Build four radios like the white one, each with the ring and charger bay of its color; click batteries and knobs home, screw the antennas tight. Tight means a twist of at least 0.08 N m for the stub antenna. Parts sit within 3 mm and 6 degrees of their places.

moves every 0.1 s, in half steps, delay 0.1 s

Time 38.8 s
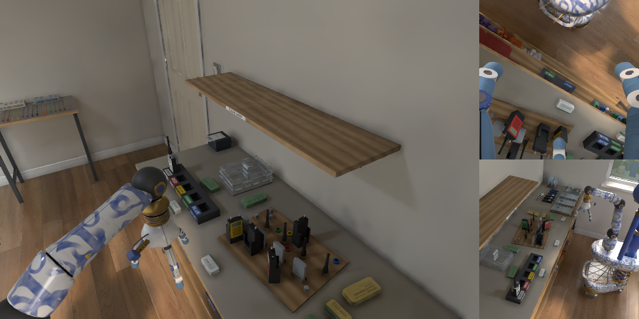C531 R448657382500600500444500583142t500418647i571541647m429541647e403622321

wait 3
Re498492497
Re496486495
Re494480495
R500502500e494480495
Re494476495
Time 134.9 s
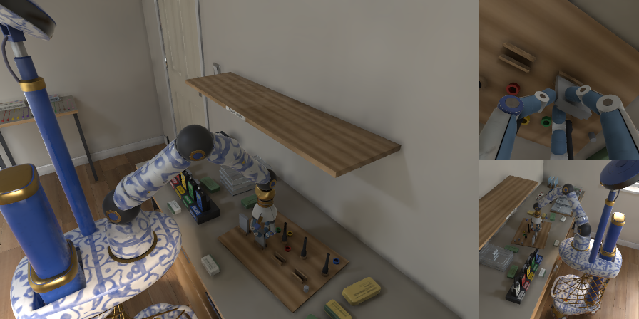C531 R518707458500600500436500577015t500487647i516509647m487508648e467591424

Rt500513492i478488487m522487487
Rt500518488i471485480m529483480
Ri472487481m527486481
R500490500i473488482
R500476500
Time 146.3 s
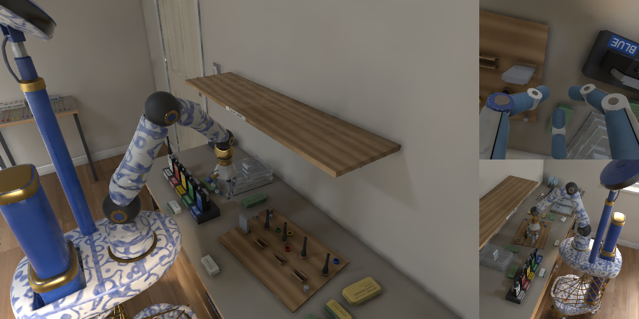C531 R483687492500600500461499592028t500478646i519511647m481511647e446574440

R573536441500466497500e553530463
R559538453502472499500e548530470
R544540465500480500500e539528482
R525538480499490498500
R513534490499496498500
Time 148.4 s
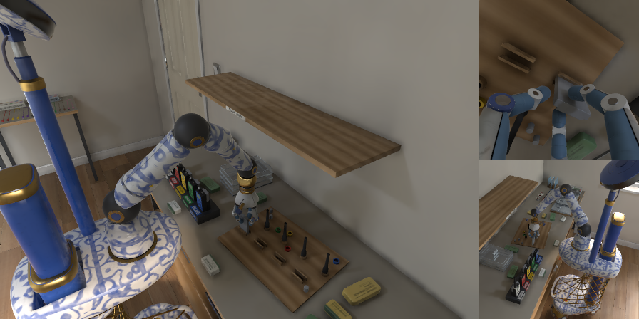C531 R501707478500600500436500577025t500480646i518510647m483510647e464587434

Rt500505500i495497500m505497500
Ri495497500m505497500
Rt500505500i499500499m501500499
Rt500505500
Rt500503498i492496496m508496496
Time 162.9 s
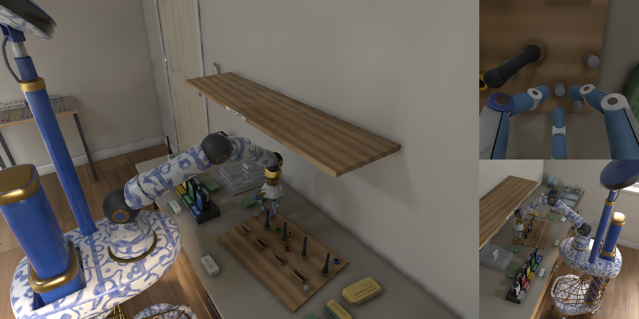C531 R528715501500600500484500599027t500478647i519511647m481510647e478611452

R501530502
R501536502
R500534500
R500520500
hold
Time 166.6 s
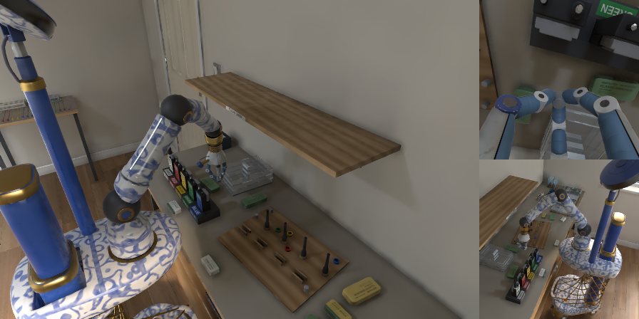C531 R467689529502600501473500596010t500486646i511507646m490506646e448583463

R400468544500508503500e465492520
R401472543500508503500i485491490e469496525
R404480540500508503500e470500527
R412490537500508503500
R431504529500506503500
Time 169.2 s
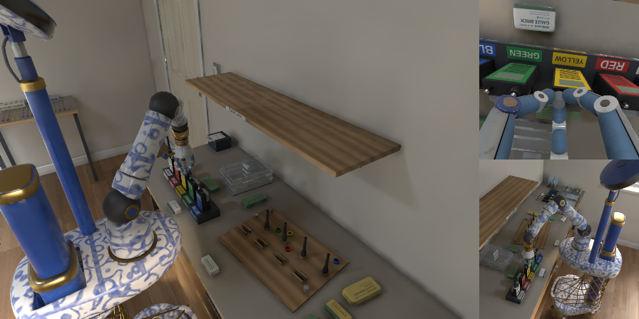C531 R429692546500600500485500599010t500486646i512506646m490506646e436586478

hold
hold
Rt500506497i492496496m508495495
R499502498500502500500t500499500i499500500m501500500
R499502498500500500500i501500500m499500500
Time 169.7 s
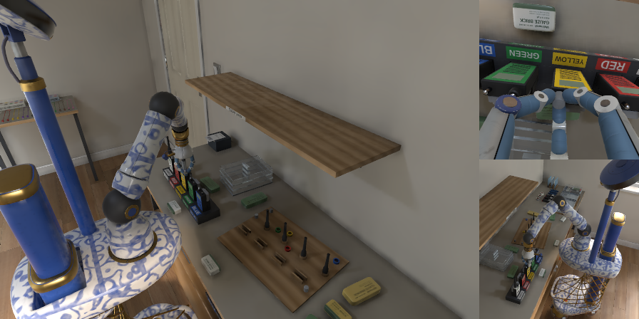C531 R429693546500600500485500599011t500486646i512507646m490506646e436586478

Rt500498500i501501500m499501500
Rt500498500i502501500m498501500
R500498500t500497500i502501500m498501500
R500490500i503501500m497502500
R500482500t500499500
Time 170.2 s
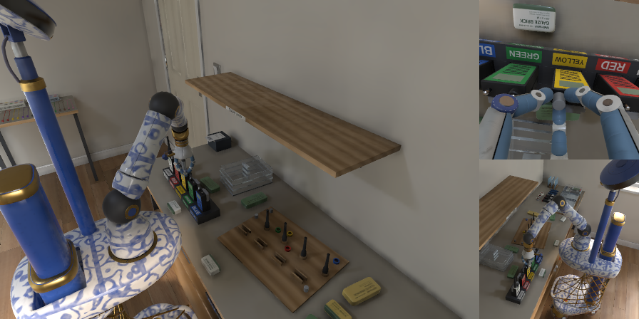C531 R429693546500600500484500599017t500482646i514508646m487508647e436586478

R500476500i502501500m497502500
R500472500t500499500i501501500
R499482498i501501500m498501500
hold
hold
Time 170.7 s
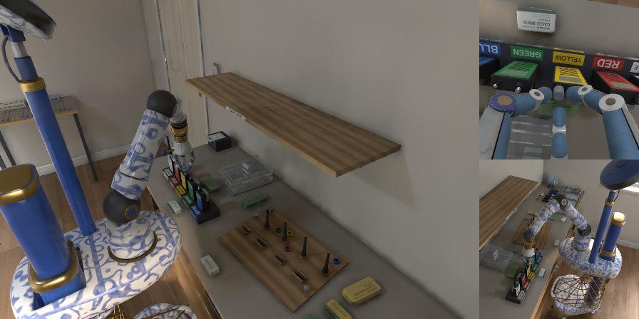C531 R429688545500600500484500599022t500481646i517509646m483510647e435584476

hold
R502498499t500504500i496498500m504497500
hold
Rt500504500
R500500500t500504500i496498500m505498500
Rt500504500i496498500m505498500
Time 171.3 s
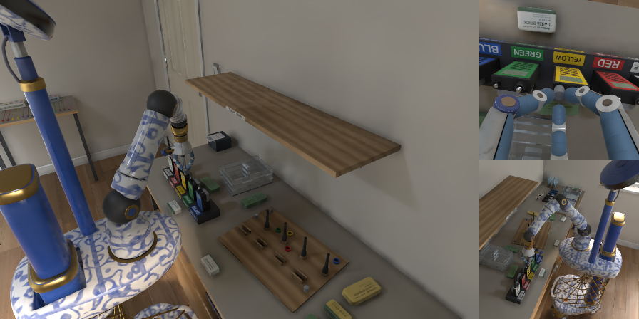C531 R429688545500600500485500599015t500485646i513508646m487507647e435584476

R501500502t500504500i496498500m505498500
Rt500504500i496498500m505497500
R500502500t500504500i496498500m505497500
Rt500504500i496498500m505497500
R500504500t500504501i496497500
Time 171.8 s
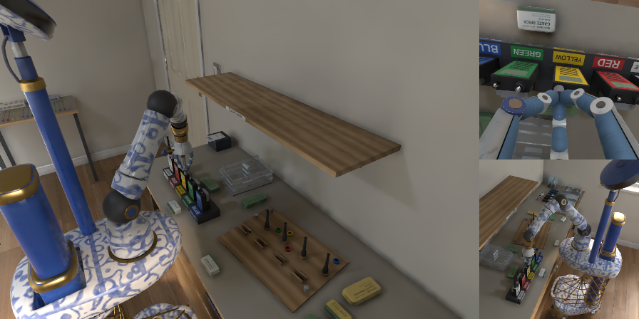C531 R429688546500600500484500599002t500491646i508505647m493504647e435584476

R500508500t500504500i495497500m503498499
R500512500t500503498i495498497m505497497
R499516498t500505497i493496496m507496496
R500518497499500498500t500512493i484491489m517490489
R500522497t500529480i464481468m535480468
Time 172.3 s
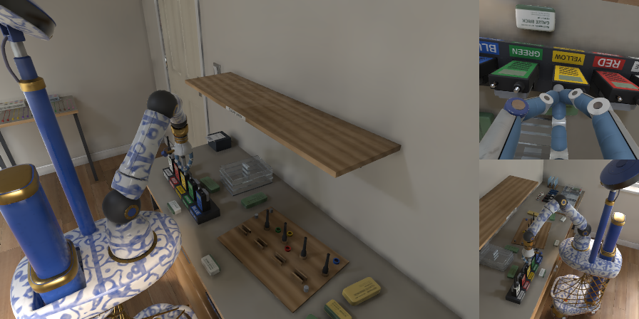C531 R429689546500600501485499599000t500492647i508503647m494503647e435584476

R500524497t500540464i454475441m545474441
R500524497t500542460i453474435m544474437
hold
hold
R501502502500500500500m543474439
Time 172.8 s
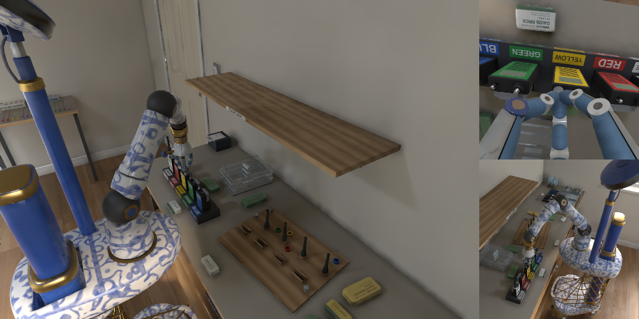C531 R429689546501600501484499599000t500493646i507504647m498502645e435584477

hold
R501502502i454475436
Rm543474438
hold
R500500500
Rt500540462i455476437
Rt500539462m542475439
Ri456476437m542476439
R500502500t500537462i457476437m541476439
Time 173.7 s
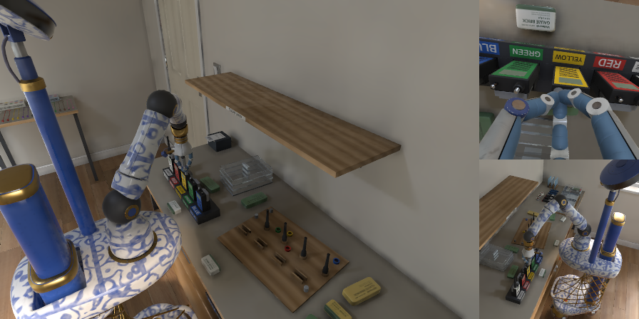C531 R429689546501600501484499599000t500494645i507502646m498503645e434584476

R500510500t500528473i464480455m534480457
R500518497498502501500t500497496i486499487m500493492
R499502498t500464515i523522516m459508521
R500476500500498500500t500461516i530527518m452513523
R506458498t500464514
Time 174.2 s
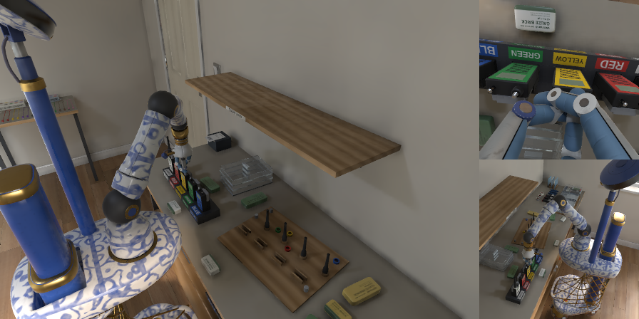C531 R429691546500600500485500599024t500511630i502478633m526506625e435585477

R515458493m475507509
R532470489500498500500t500497501i502510502m490500503
R549484484i498507501
R570500475499496498500t500500501i497505500m499497500
R587514469499496498500i498502500
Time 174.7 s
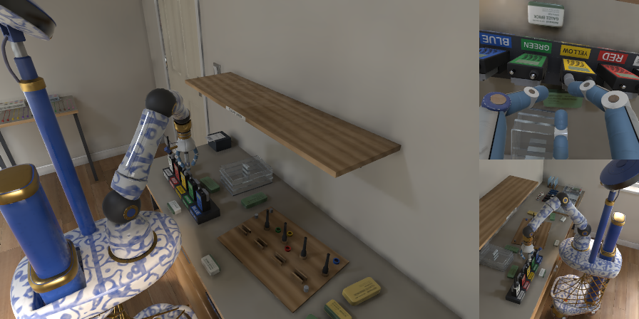C531 R435682543500600501483500599033t500476645i523509647m480514647e436581472

R597526464500496500500
R598534463502496499500i499500500m501499500
R597536464500494497500t500501500
R596538467500494497500i499500499
R598538465500494497500
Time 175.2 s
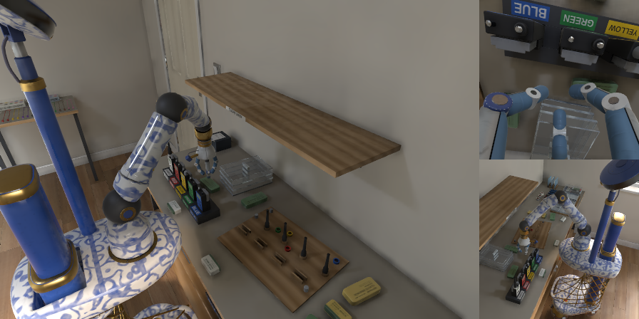C531 R459689535501600501479500598031t500477646i521511647m480512647e445584467

R597538464i499500500m500499500
R595538465500496497500i499500500
R597540464500494497500
R598538465502494496500
R595538465502496496500
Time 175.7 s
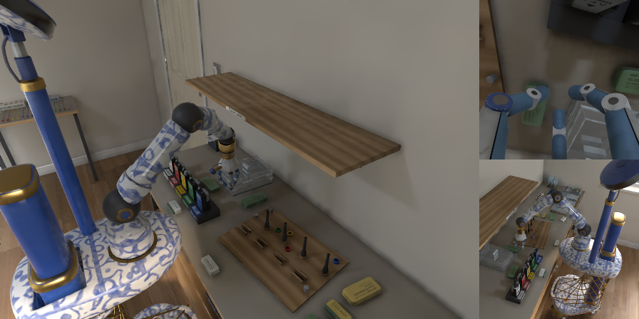C531 R485699526503600501474500597029t500477646i519511647m480511647e458591463

R595538465500496497500
R596538467502494499500
R599534467502494499500
R599530467500496500500
R591524473498496501500
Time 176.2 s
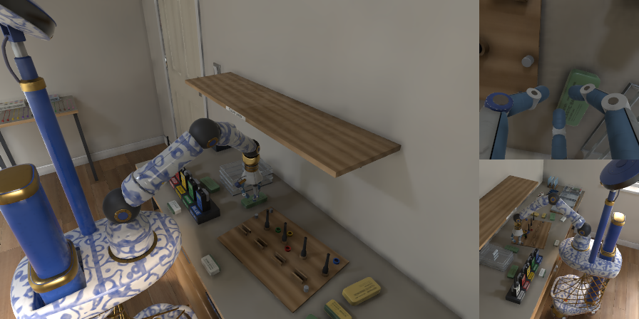C531 R511709517503600502469499595029t500477646i519511647m480511647e470603459

R579518478497496502500
R557514485497498502500
R533514494
R514510499500500500500
hold
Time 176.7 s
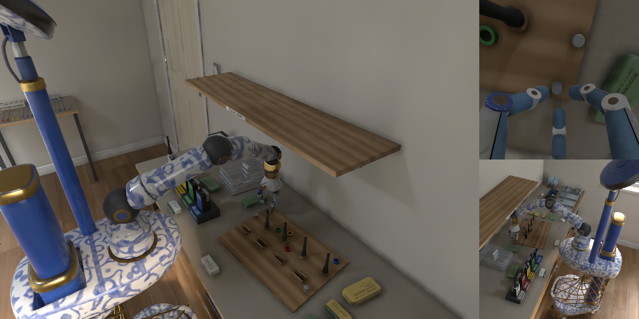C531 R529714512500600500467500594029t500477646i519511647m480511647e478617458

hold
hold
R500516500
R500532500
R500538500
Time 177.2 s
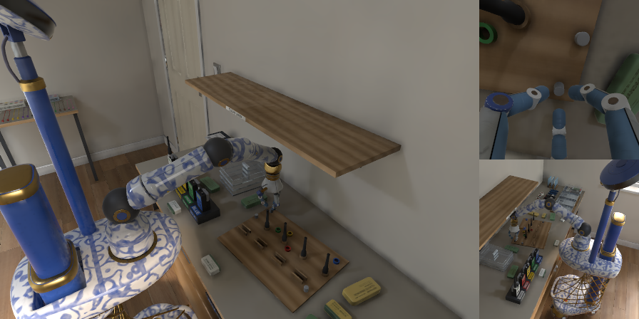C531 R529717511500600500467500594029t500477646i519511647m480511647e478618459

R500532500e510524503
R499520498
R499508498500500500500
hold
hold
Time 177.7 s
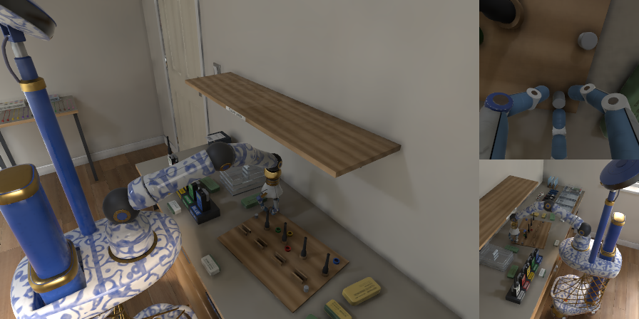C531 R529723511500600500467500594029t500477646i519511647m480511647e479622459

Rt500502501i497499500m503498500
R500498500t500504501i495498500m505497500
Rt500504500
Rt500506500i495497500m505497500
Rt500506500i495497500m505497500
Rt500505500i495497500m505497500
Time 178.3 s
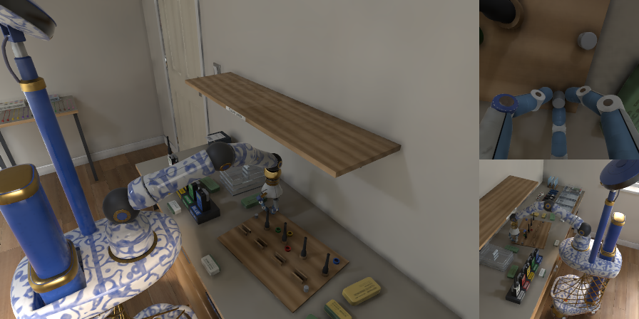C531 R529723511500600500467500594017t500483647i514508647m486508647e479622459

Rt500506500i495497500m505497500
Rt500504498i496497497m505497497
Rt500508495i490494493m511494493
Rt500512493i484490489m516491489
R500498500t500513493i484491490m516491490
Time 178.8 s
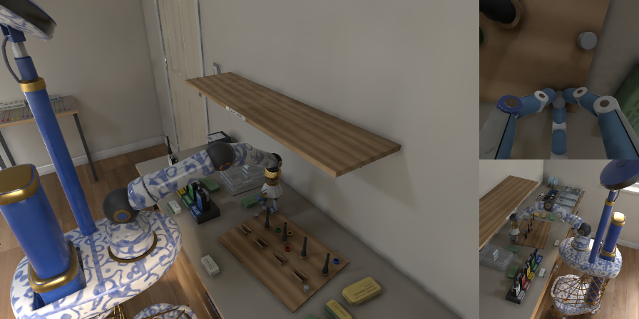C531 R529723511500600500467500594011t500486647i512507646m489506647e479622459

R500482500
R496466501
R484456500500500497500
R470456501502502496500
R447458504503504495500
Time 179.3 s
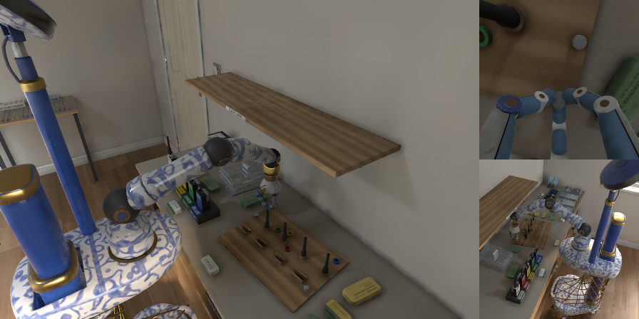C531 R527716512502600500467500594010t500486646i511506646m489506646e478617458

R425460506505504493500
R409458508503504495500
R403456513502506499500
R401456517500506503500
R401456517498506504500
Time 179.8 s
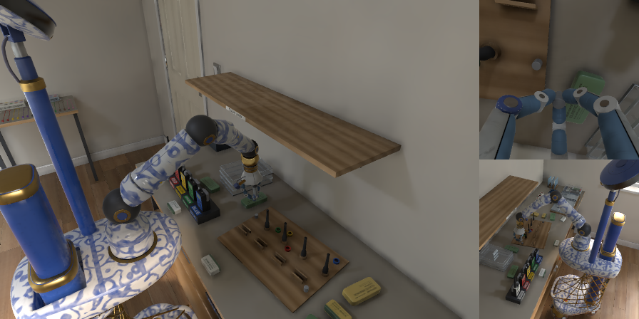C531 R506705514507600503471499596010t500486646i511506646m489506646e467597456

R403454519498506504500
R401454520497506505500
R401454520498506507500
R401456520499506506500
R403456519498506504500
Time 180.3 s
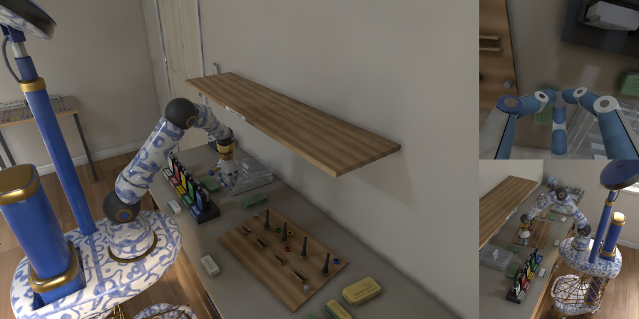C531 R480693519504600502477499597010t500486646i511506646m489506646e453584457

R403456519498506504500e456472499
R401458520498506504500
R403462519498506504500
R405472519498504504500
R417484518498504504500
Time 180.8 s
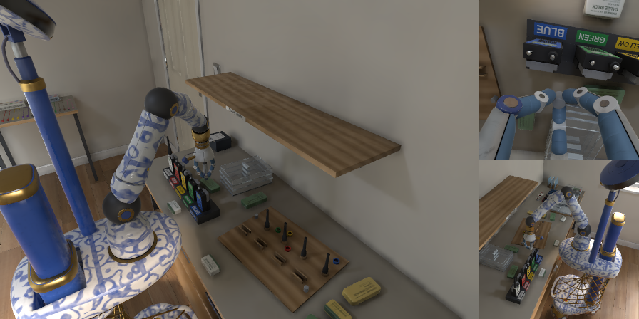C531 R454683524502600500482500598010t500486646i511506646m489506646e440576457

R438502511500504503500
R458514508
R477524506
R490528503m514490491
R496520501
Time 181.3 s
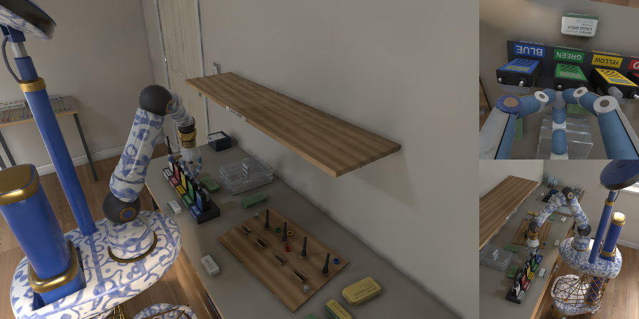C531 R441685526501600500484500599010t500486646i511506646m489506646e435575460

R500508500
hold
hold
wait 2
R500502500
R500506500
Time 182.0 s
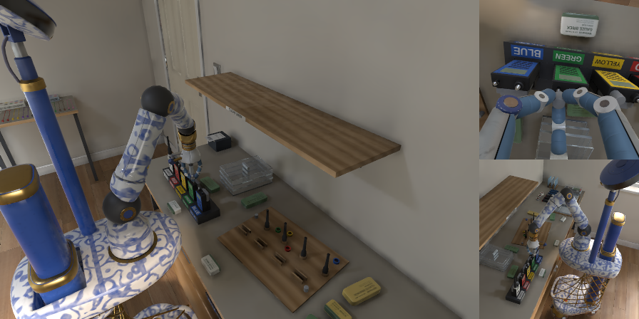C531 R441687526500600500484500599010t500486646i511506646m489506646e436576461

R499510498
R499510498
R500510500
R500510500
R500510500
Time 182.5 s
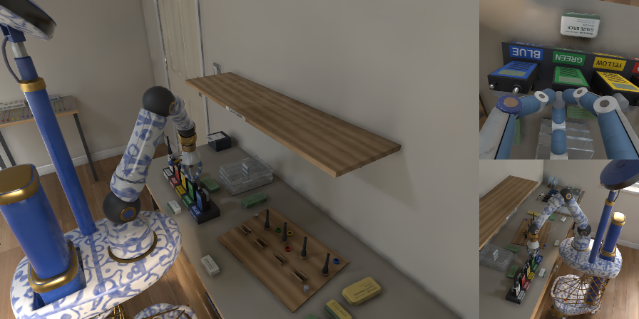C531 R441689526501600500484500599010t500486646i511507646m489506646e437577462

R500510500
R500508500
R500508500i485491491m515492491
R499508498
R499506498
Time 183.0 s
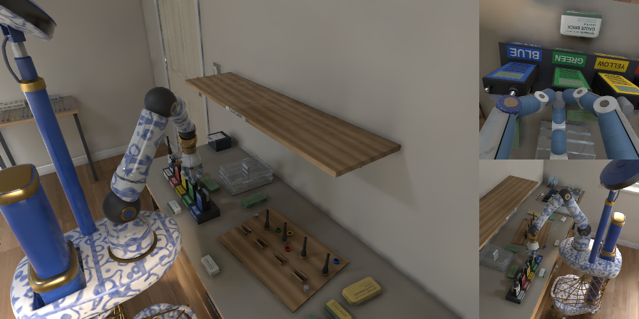C531 R441692526500600500484500599010t500486646i511506646m489506646e437578464

R500502500
hold
hold
R500500500500502500500t500512494i486492492m513492492
Rt500505498i494496497m506496497
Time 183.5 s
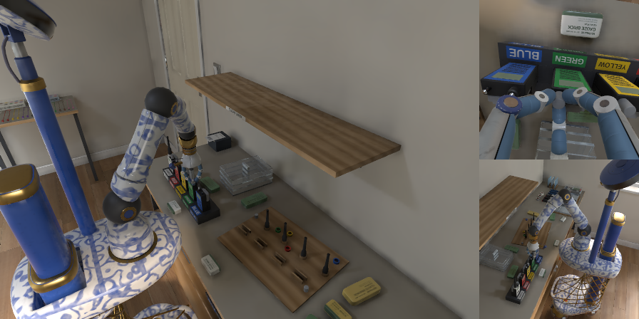C531 R441693526500600500484500599010t500486646i511506646m489506646e438578464

Rt500499500i501500500m499500500
hold
Rt500498500i501501500m499501500
Rt500498500i502501500m499501500
R500492500t500496500i503502500m497502500
R500484500i503502500
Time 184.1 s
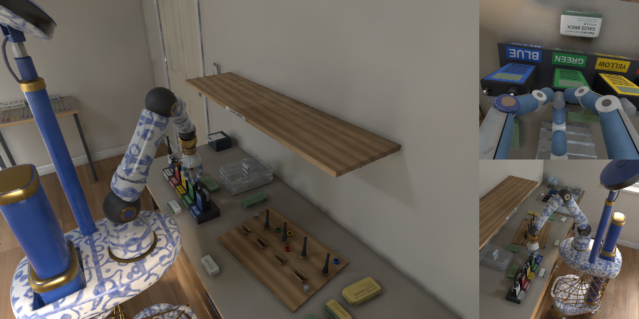C531 R441693526500600500485500599016t500483647i514508646m487507647e438578464

R502476499m497502500
R502474499498498501500i502501500
R500482500m498501500
Ri501501500
hold
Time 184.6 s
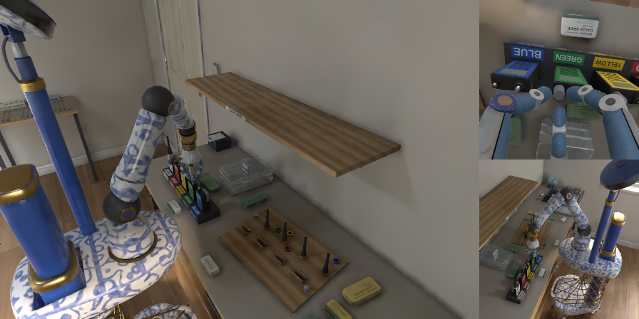C531 R441688526500600499484501599023t500480647i517509646m483510647e436576462

hold
R500500500500502500500t500505500i496498500m504498500
hold
Rt500505500m505498500
Rt500505500i496497500m505497500
Rt500505500i496497500m505497500
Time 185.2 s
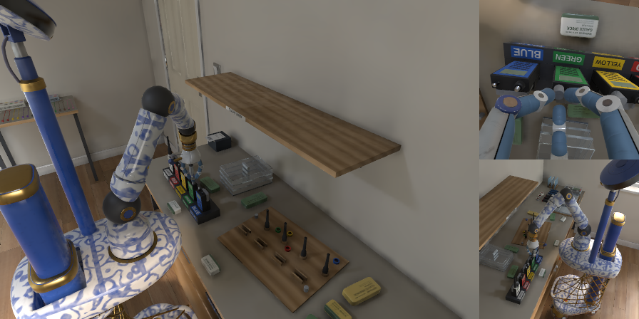C531 R441688526500600499485501599014t500486647i513508647m487508647e436576462

R502500499t500505500i496497500m505497500
Rt500505500i495497500m505497500
Rt500505500i495498500m505497500
R500502500t500505500i495498500m505497500
R500504500t500502499i498499499m503498499
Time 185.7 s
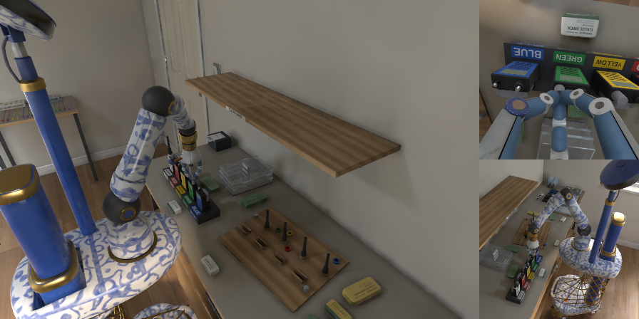C531 R441688526500600499485501599001t500492647i508505647m493504648e436576462

R500508500t500505497i494496496m507496496
R499512498t500506497i493496496
R499514498m507496496
R502516499500500500500t500522487i474485481m527484479
R502520499t500536471i460477457m541476454
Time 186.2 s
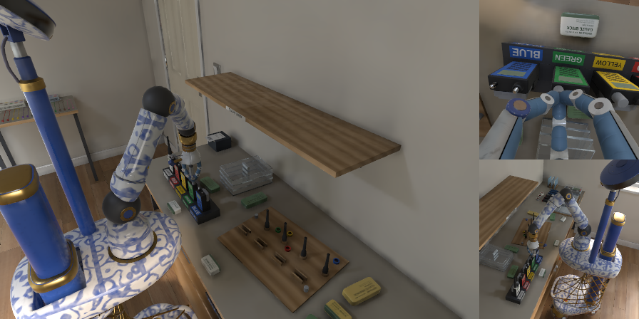C531 R441689526500600500485500599000t500493647i507504646m493504648e437577462

R502524499t500543458i454474437m546473433
Ri457475440m546472434
R497522500m545472435
Rt500542460
hold
R500500503500500500500
hold
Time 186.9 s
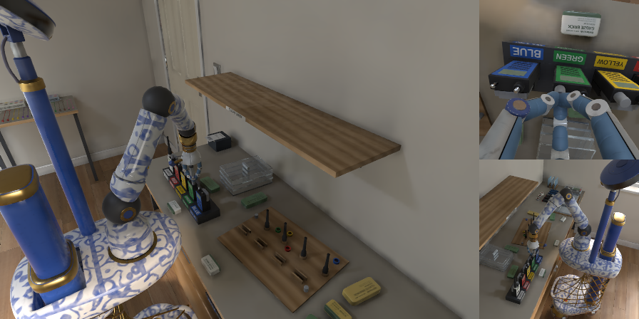C531 R442689526501600500485500599000t500494646i503502645m495505647e437577462

hold
Ri458476441m545474436
hold
R500500500
Rt500541460m544474436
Rt500540460i459477441
Rm543474436
Rt500539460i459478441m542474436
R500504500t500535465i462479448m540475443
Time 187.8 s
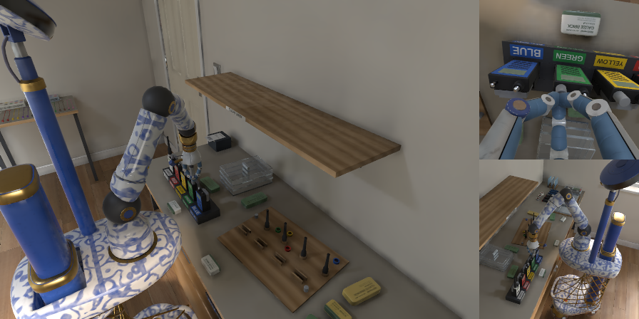C531 R442689526501600500485500599000t500494646i503502644m495503646e436577462

R497516500498502501500t500518482i477488474m525484471
R496512498t500492497i504505497m496501495
R497490500500500503500t500481502i518514504m481510502
R502468499501498502500t500481504i518514506
R511456494500498500500t500487503i515509505m486508504
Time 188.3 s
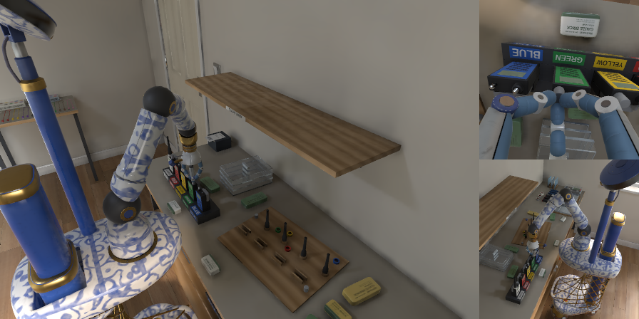C531 R441688526500600500485500599015t500482644i511509643m486505644e437577462

R527464492500496500500t500496501i506503502m495503501
R549480484500494500500t500501500i501500500m500501500
R570498475500492500500i500499500
R589516470500490500500t500502500i499498500m502500500
R599530467500490500500m502500500
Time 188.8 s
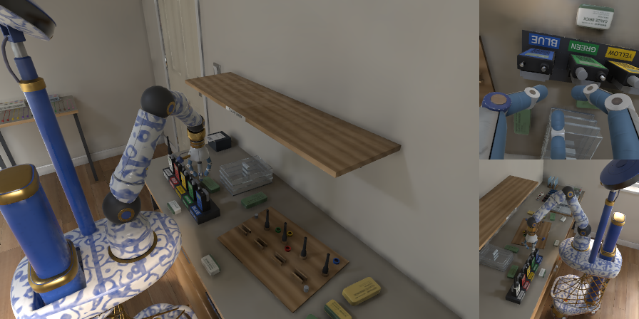C531 R453683522500600500480500598034t500475646i521514647m478511647e438575457

R605538465499490498500
R604542463499490498500t500501500i499499500
R603544466499488498500m501500500
R602544465502488499500m501500500
R602544465502490499500
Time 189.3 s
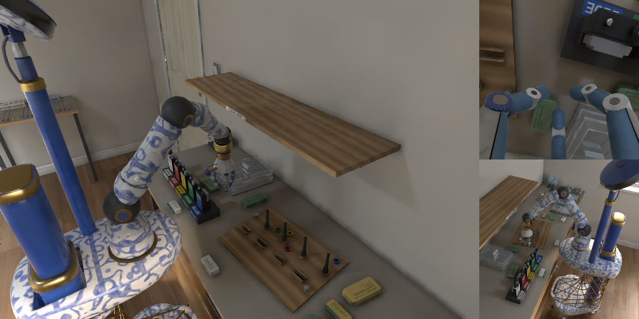C531 R480693513499600499470500595030t500477646i520512647m479511646e452582454

R601546463500490497500t500501500i499499500m501500500
R601550466499490498500m501500500
R593554469499490498500
R577556474502490499500
R556552481
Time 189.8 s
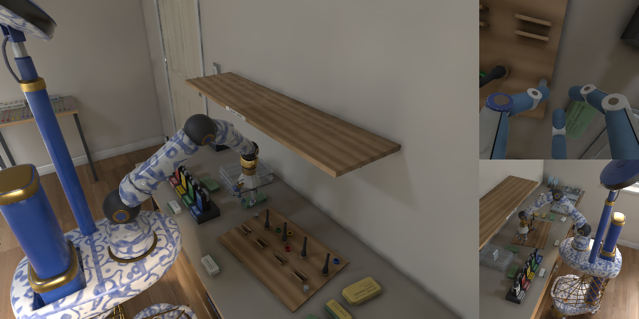C531 R506706504499600499462500592028t500478646i519511647m481511646e467595451

R531546488500496497500
R512532496
R503516500
hold
hold
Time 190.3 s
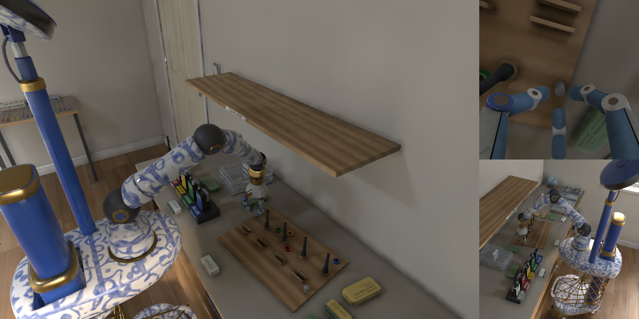C531 R512715502500600500459500591028t500478646i519511647m481511646e473603451

hold
hold
R500514500
R498530501
R498538501
R500532500
